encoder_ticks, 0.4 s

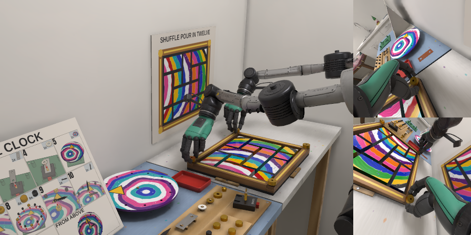R joints 72 34 -78 45 117 -69 -84, 593 -218 47, 0 4 -100, 14 99 4, 29, tips 15 25 124, 24 69 125, 6 69 125, -10 40 66, -21 39 60. L joints 71 -2 -71 36 28 -103 121, 599 121 45, 0 2 -100, -6 -100 -2, 29, tips 15 -25 124, 23 -68 125, 6 -69 125, -10 -40 66, -21 -39 59. Torso joints 302. Base. Camera 6 1138 574, 51 -80 -32, -84 -55 1
2872,2432,1166,2557,3381,1263,1095,29,15,25,124,24,69,125,6,69,125,-10,40,66,-21,39,60,2851,2026,1243,2460,2369,875,3429,29,15,-25,124,23,-68,125,6,-69,125,-10,-40,66,-21,-39,59,302,0,0,2048

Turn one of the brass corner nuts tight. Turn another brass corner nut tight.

2874,2433,1163,2561,3377,1262,1091,21,15,29,124,24,64,125,7,64,125,-10,40,66,-21,39,60,2865,2026,1205,2452,2409,884,3437,22,15,-29,124,23,-64,125,6,-65,125,-10,-40,66,-21,-39,59,302,0,0,2048
